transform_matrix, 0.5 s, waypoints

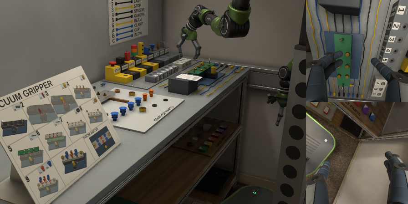R 147 -236 720, 44 -24 -87, 64 -60 49, 126, tips 0 -75 146, 12 74 147, -12 74 147. L 559 -1 997, -2 -1 -100, 97 24 -2, 67, tips 0 43 145, 12 -42 146, -12 -42 147. Base. Camera -627 1491 1440, 65 -67 -35, -72 -70 1
right matrix: 0.633 0.638 0.438 0.147 0.766 -0.596 -0.241 -0.236 0.108 0.488 -0.866 0.720; gripper: 0.126; thumb: 0.000 -0.075 0.146; index: 0.012 0.074 0.147; middle: -0.012 0.074 0.147
left matrix: -0.243 0.970 -0.017 0.559 0.970 0.243 -0.006 -0.001 -0.002 -0.018 -1.000 0.997; gripper: 0.067; thumb: 0.000 0.043 0.145; index: 0.012 -0.042 0.146; middle: -0.012 -0.042 0.147
base: 0.000 0.000 0.000

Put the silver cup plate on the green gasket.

left matrix: -0.234 0.972 0.002 0.619 0.972 0.234 0.002 0.150 0.002 0.003 -1.000 0.998; gripper: 0.068; thumb: 0.000 0.043 0.146
